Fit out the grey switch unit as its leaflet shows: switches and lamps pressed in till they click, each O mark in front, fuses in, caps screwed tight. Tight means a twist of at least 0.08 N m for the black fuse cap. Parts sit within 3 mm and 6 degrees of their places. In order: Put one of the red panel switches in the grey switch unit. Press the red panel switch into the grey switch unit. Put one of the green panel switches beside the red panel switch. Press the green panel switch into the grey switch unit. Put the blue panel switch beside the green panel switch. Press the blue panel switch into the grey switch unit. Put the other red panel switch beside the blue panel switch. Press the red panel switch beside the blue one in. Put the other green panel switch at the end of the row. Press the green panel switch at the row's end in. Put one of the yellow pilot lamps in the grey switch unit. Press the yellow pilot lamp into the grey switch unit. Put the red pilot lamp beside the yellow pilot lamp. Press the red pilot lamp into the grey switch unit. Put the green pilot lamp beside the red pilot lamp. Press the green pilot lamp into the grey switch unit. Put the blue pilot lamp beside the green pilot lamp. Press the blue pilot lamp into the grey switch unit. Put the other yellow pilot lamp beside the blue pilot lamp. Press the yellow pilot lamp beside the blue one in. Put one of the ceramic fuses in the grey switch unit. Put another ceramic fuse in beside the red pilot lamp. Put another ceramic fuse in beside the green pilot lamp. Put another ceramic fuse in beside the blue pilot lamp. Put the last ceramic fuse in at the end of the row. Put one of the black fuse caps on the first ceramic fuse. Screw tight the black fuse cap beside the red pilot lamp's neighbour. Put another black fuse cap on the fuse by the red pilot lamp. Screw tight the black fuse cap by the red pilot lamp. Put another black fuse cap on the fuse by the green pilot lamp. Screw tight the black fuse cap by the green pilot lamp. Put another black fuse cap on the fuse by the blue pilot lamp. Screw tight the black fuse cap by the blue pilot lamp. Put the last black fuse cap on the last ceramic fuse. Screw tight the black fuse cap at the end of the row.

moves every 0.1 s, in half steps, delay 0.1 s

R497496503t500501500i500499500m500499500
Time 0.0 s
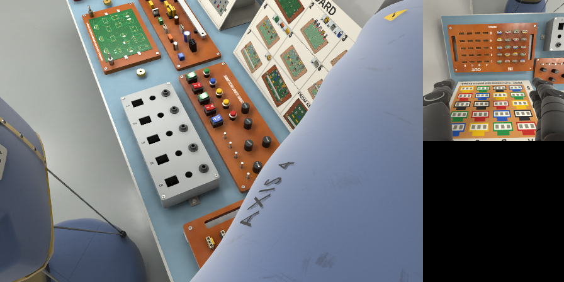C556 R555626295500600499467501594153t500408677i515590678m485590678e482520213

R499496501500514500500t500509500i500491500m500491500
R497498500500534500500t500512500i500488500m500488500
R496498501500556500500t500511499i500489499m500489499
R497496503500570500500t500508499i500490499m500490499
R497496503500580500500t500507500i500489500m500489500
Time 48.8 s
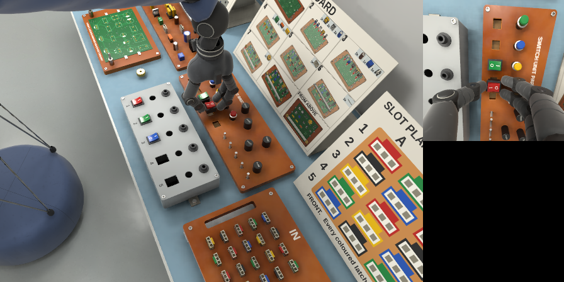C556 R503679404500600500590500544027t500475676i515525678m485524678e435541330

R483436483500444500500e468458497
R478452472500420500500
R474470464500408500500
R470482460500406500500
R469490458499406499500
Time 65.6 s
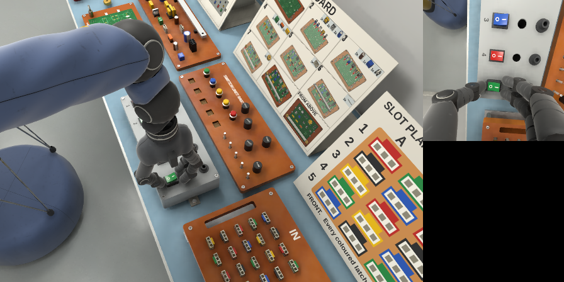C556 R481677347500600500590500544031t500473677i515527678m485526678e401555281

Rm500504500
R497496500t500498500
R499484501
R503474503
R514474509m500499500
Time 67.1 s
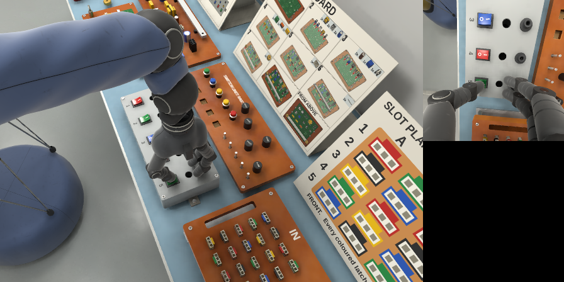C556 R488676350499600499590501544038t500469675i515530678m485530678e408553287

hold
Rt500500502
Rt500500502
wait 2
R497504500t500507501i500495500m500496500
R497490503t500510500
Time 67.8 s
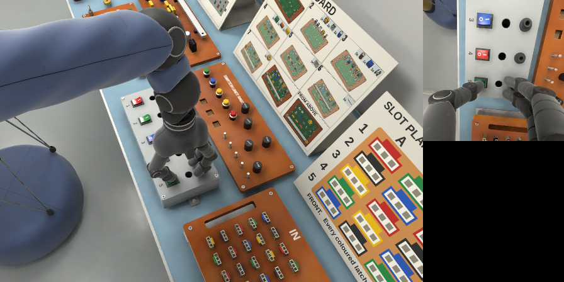C556 R488676351498600499590502544038t500469677i515529678m485529678e408553288

R503474524503498495500t500506500i500495500m500495500
R510460550502496496500t500505499i500495500m500496500e511476525
R518464575500494497500i500495500m500496500e534466553
R524480591501490499500m500496500e548470567
R529492600501488499500t500503499i500499499m500499499
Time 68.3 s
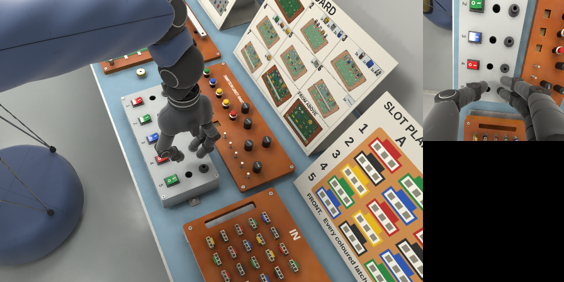C556 R492670362500600499588500547022t500478676i515522678m485523678e411547294

R531496601501488499500t500501500i500499500m500498500
R531496601501488499500t500502500i500498500m500499500
R529496602501488499500t500502500i500497500m500498500
R529496602501488499500t500499500i500499500m500499500
R529496602503488500500i500501500
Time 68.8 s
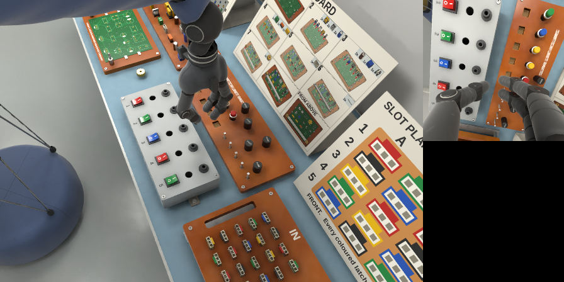C556 R501670392500600499582501557017t500480676i515519678m485520678e428538322

R529496602503488500500
R531500598501488499500
R526508587501492499500
R519516566501494499500
R510520539
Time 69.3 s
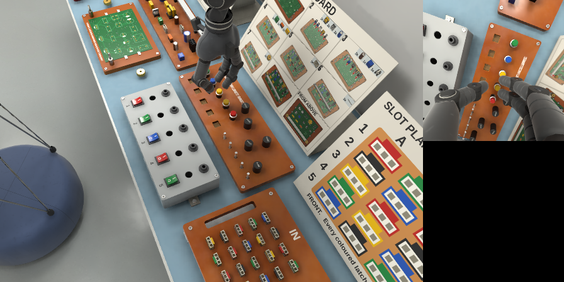C556 R508672414499600499577501564020t500478676i515520678m485520678e436537341

R503520516
R498516504
R499510501
R499504501
R499502501
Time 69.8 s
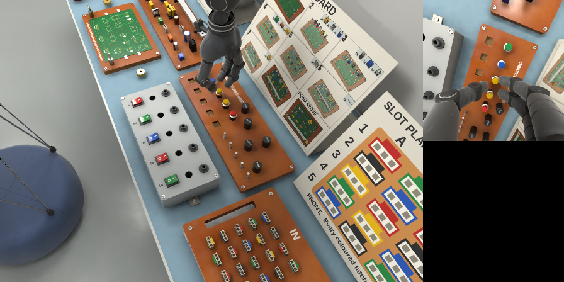C556 R509677418500600500576501565020t500478676i515520678m485520678e440539345

hold
hold
hold
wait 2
R494504502
R493512504
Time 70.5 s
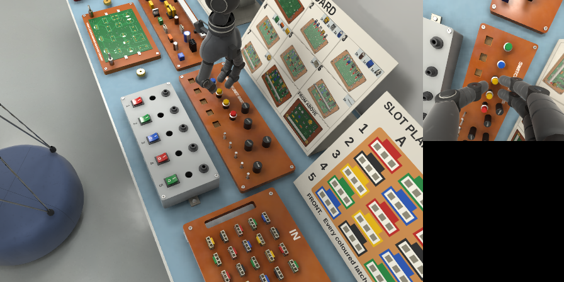C556 R509677418500600500576500565020t500478676i515520678m485520678e440540345

R494520502
R496522501
R497522500
R499516501
R497510500501500499500
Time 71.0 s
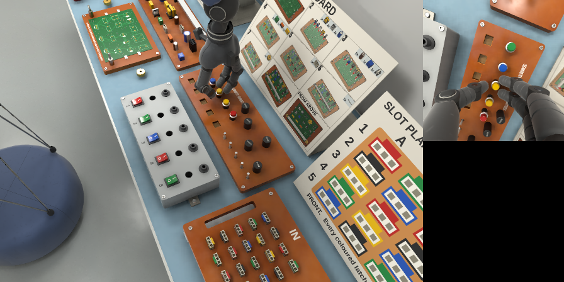C556 R509684418500600500576500565020t500478676i515520678m485520678e442543346

R497504500
R497500500
hold
Rt500504500i500495500m500496500
hold
Rt500504500
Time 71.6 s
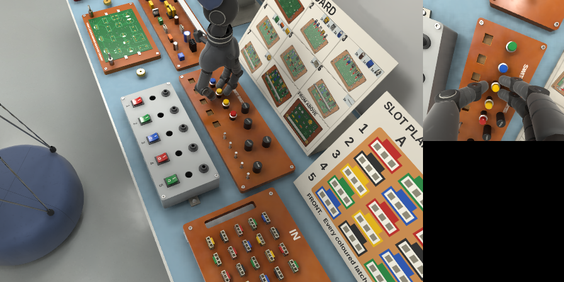C556 R509685418500600500576500565018t500479676i515520678m485520678e443544345

Rt500504500i500495500m500496500
Rt500504500i500495500m500496500
Rt500499500i500495500m500501500
Rt500502499i500499499m500499499
Rt500504498i500499499m500498499
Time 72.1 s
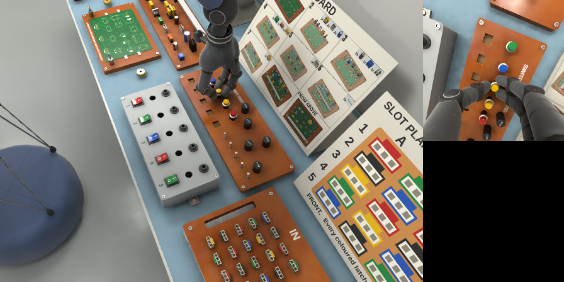C556 R509685418500600500576500565010t500483677i515513679m485516678e443544345

Rt500503499
Rt500503499i500498499
hold
hold
R497484500
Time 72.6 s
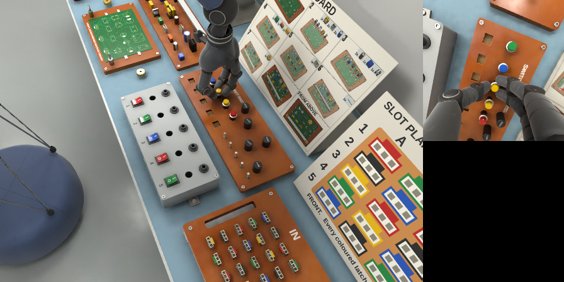C556 R509685418500600500576500565009t500483676i515514678m485516678e443544345

R496466501
R490442501500492500500e486482493
R479426497500482500500e483488475
R448430490500458500500e473482460
R419448484499434499500e460470455
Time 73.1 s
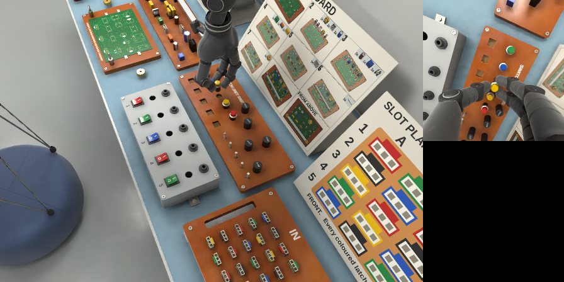C556 R506673418500600501570499572009t500483676i515513678m485516678e437539339

R401470481499424499500t500503499m500497499
R391488479499422501500
R389498478499422501500
R392500478499424501500
R403504481499438501500
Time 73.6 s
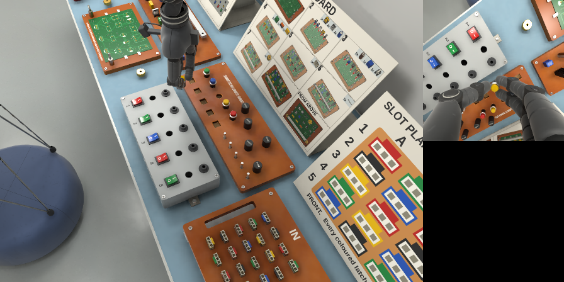C556 R482668413501600501514499599009t500483676i515513678m485515678e427532328

R421510487499454501500
R450516491500474503500
R475518496500490503500
R490516498
R496510501499500501500
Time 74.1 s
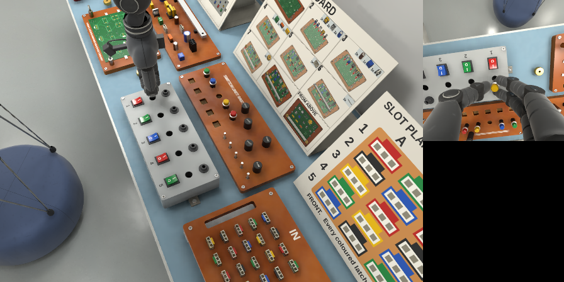C556 R465671409501600501478499597009t500483676i515513678m485515678e422532321

R496506501
hold
R497498500
hold
hold
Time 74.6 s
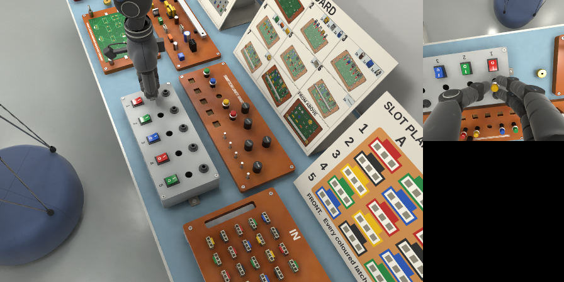C556 R465673409500600500478500597009t500483676i515513678m485515678e423532322

hold
R497500503493500501500
R497504505487500501500
R498506507490500501500
R497508503
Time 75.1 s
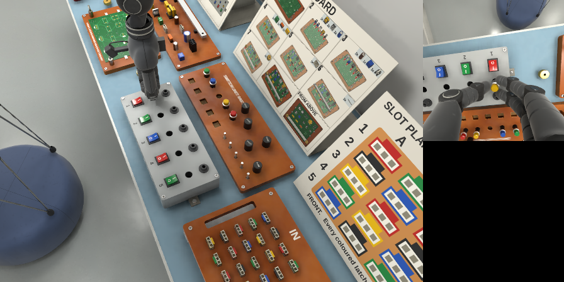C556 R465674410499600495477505597009t500483676i515513678m485515678e425530328

R496506498
R496504498
R499502501
hold
hold
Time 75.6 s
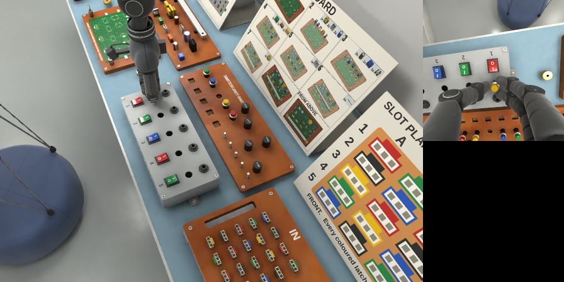C556 R465676410499600494478506597009t500483676i515513678m485515678e426530330

R496498501
hold
hold
hold
R497500500
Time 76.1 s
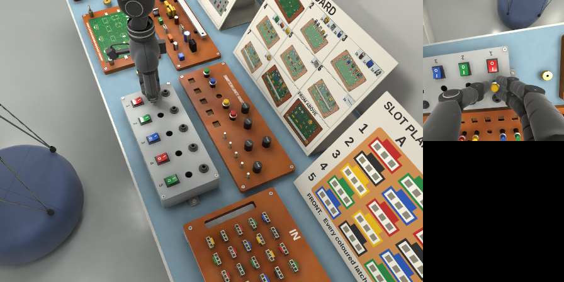C556 R465676410499600494478506597009t500483676i515513678m485515678e426530330

R497504500m500498499
R497504500t500501500i500499500m500499500
Rt500499500i500501500m500501500
Rt500498500i500502500m500503500
R496496501t500496500i500504500m500504500
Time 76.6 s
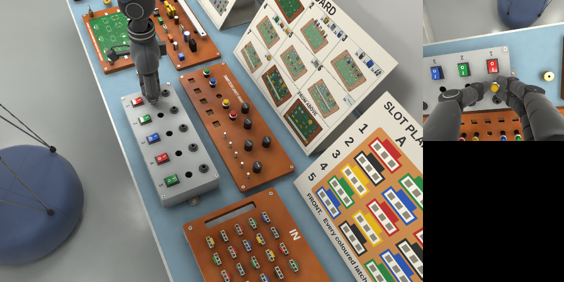C556 R465677409499600494478506597011t500482677i515514678m485516678e427531330

hold
Ri500505500
hold
R499496501m500501500
R499486501503500500500
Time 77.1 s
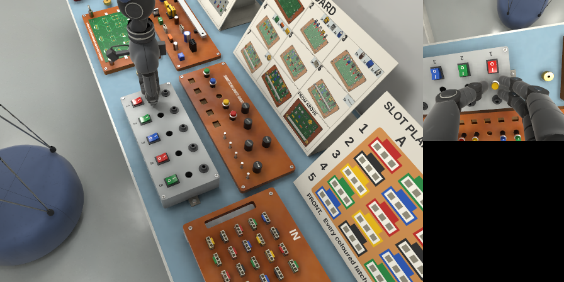C556 R465677409499600494478505597019t500479677i515520678m485520678e427531330

R496476504507500499500t500499500
R491478514509500498500
R490486525507500499500
R491494529504500499500
R494500527
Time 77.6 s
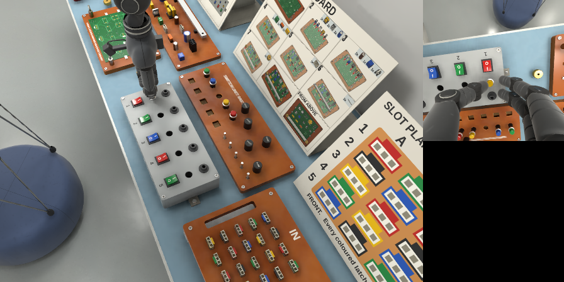C556 R464674413500600500478500597020t500478677i515520678m485520678e425531326

R495506515
R496510504
R496514498
R496518498
R497518500
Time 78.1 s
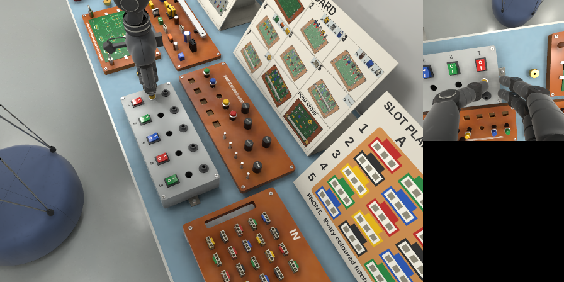C556 R463675415501600500478501597019t500479675i515520678m485520678e426531328

hold
R496516501t500499502
hold
Rt500498503
hold
hold
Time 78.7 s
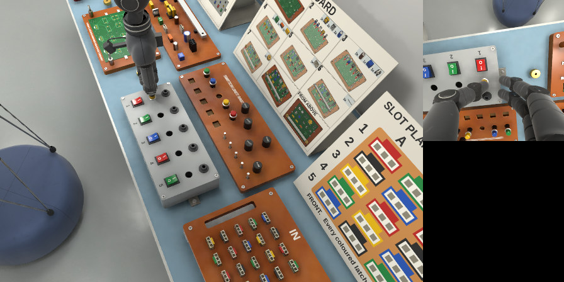C556 R463675415501600498478502597019t500479675i515520678m485520678e427531330

R496504501t500499501i500499500m500499500
R500492500504498502500i500500501m500500501
R522478491504488502500i500500501
R546466483503476500500i500501500
R570472476503454500500i500500499m500500499
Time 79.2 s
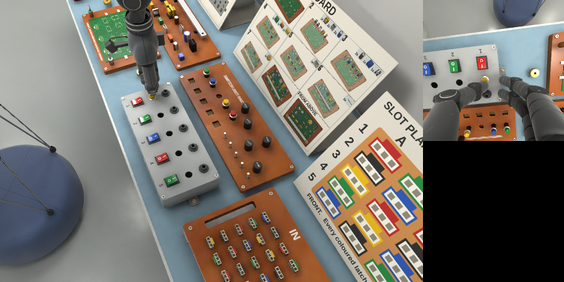C556 R467673414500600500472500596020t500478677i515520679m485520679e425530328

R587484474501436499500
R595494472499428499500
R598496472499424499500
R598496469500424497500
R597496468500424497500
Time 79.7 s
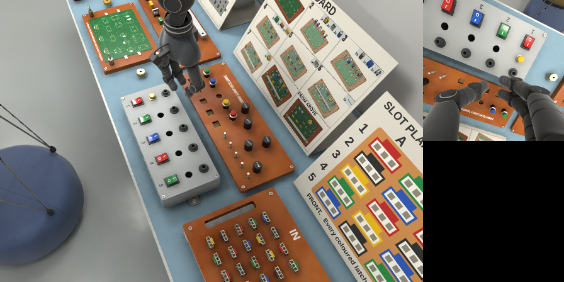C556 R489670408499600500426499568020t500478677i515520678m485520678e426528333

R597496468500424497500
R595500472500426497500
R578510476500444497500e534530526
R559518482499464496500e539552495
R533524489500482497500e534554481
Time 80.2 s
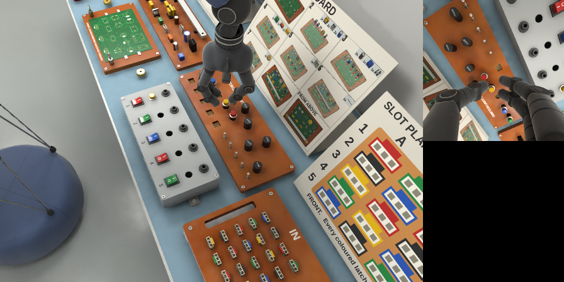C556 R514671400499600500400499510020t500478677i515520678m485520678e432529344

R512522495e525540486
R499516501e516526491
R496508504
R496504501499500499500
R497502500
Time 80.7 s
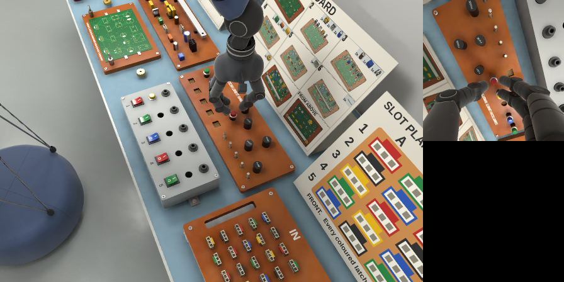C556 R519677399500600500400500502020t500478677i515520678m485520678e437537341

R497500500
hold
hold
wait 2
R501504501
R503512500
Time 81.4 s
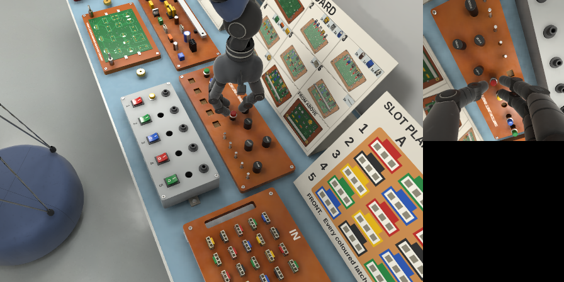C556 R519678399500600500400500501020t500478677i515520678m485520678e437537341

R503520500
R501522501
R499520501
R496514501
R496508501
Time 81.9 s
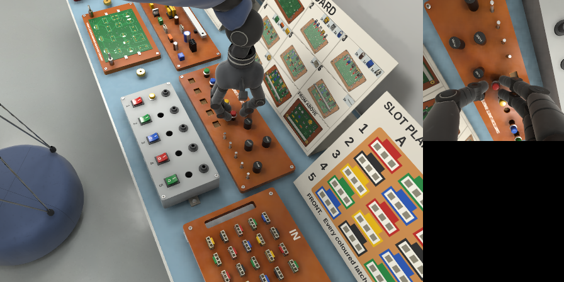C556 R520684399500600500400500501020t500478677i515520678m485520678e440541342

R497504500
hold
hold
Rt500504500i500497501m500497501
Rt500505500i500496501m500496501
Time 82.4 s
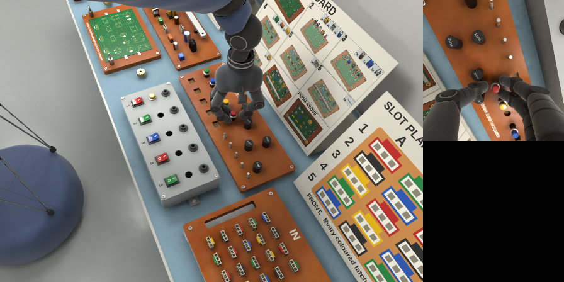C556 R520685399500600500400500501020t500478677i515520678m485520678e440541342

Rt500505500i500495500m500496500
Rt500505500i500494500m500494500
Rt500501500i500494500m500499500
Ri500494500
Ri500494500
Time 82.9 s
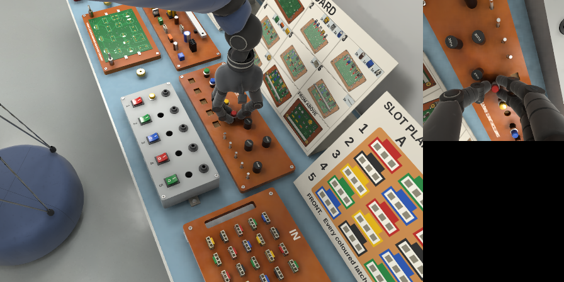C556 R520685399500600500400500501010t500483677i515514679m485517679e440541342

Rt500505498i500498498m500495498
hold
Ri500500499
hold
hold
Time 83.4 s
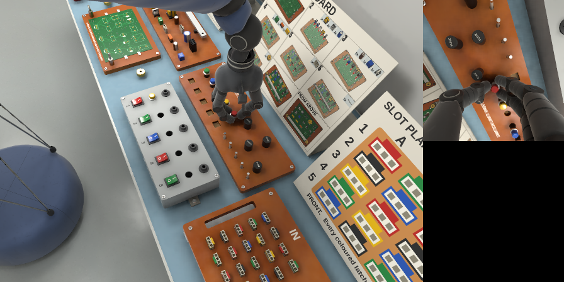C556 R520685399500600500400500501009t500483677i515512678m485517678e440541342

R497484503i500498499
R496470501
R493448501500504500500
R486432499500512500500
R459430499500534500500
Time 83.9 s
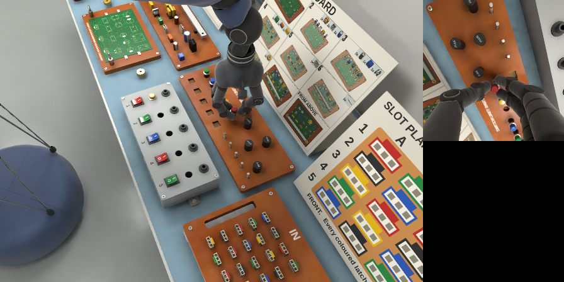C556 R519678399500600500400500504009t500484677i515512678m485517678e436537340

R428440494500558500500
R410464492500570500500t500505499m500495499
R399484491500574503500t500505498i500498499
R394496492500574503500
R394498495500574503500
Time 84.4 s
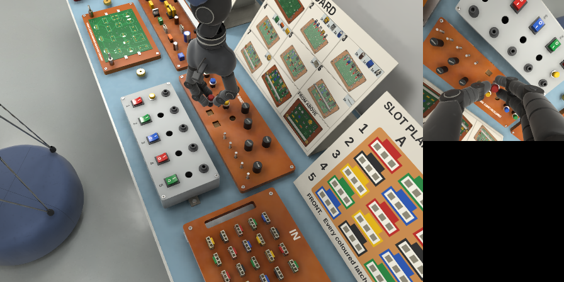C556 R502668397501600500413501550008t500484677i515512678m485517679e428536325

R396500494500574503500
R400504492498570504500
R415508495500552503500
R435512496500532503500
R460516498500516503500
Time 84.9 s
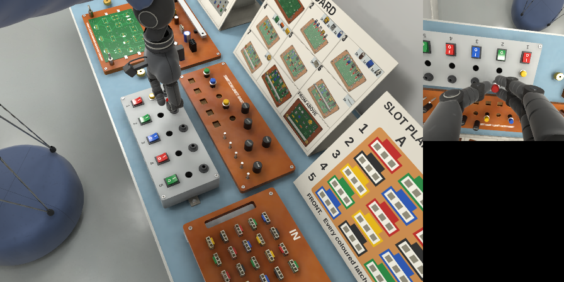C556 R476668395502600500458500591008t500484676i515512678m485517679e420542308

R482518500
R493514501
R496508501
R497502500
R499500501
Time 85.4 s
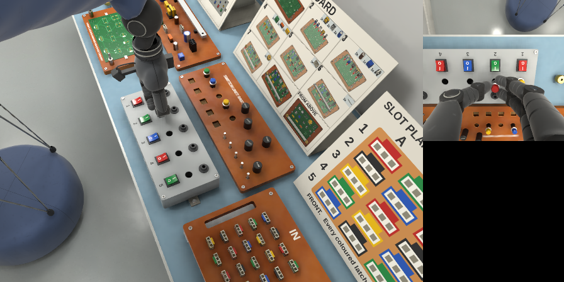C556 R471673394500600500465500594008t500484676i515512678m485517679e420544306

hold
hold
hold
R496500501496500496500
R496504504492500491500
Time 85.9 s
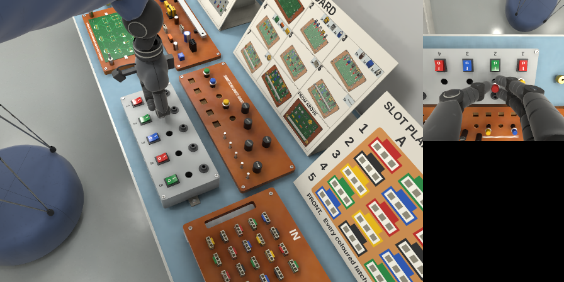C556 R472673394500600500465500594008t500484676i515512678m485517679e421544306

R496506504493500493500
R497508503
R497508500
R499506499
R497502500
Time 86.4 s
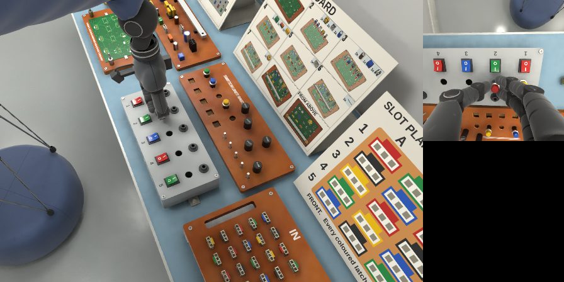C556 R471676395504600496465505594008t500484676i515512678m485517679e422543309

hold
Rt500504499i500498500m500494498
hold
hold
hold
